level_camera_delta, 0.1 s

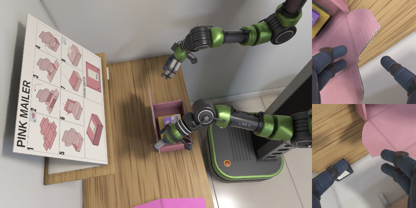R -3 919 597, -60 71 -37, 3 -44 -90, 49, tips 0 -34 145, 12 33 147, -12 33 146. L -34 916 280, -51 86 6, -59 -29 -75, 50, tips 0 34 145, 12 -33 147, -12 -33 146. Base. Camera 1966, -5 90 43, 100 5 0

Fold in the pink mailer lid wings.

R490501490517480504501t500500500i500500500m500500500 L500500500500500500499t500500500i500500500m500500500 B500500500
